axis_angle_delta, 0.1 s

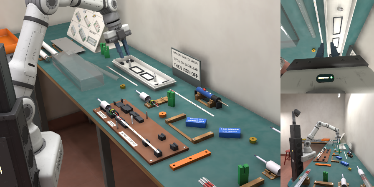R 482 -402 107, -15 -24 -96, 48 -87 14, 21. Base. Camera -1293 -430 761, 90 -1 -43, -5 -100 -8

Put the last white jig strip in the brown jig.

position: -4.5 -3.8 0.0; rotation: -0.33 -0.94 0.12 8.6
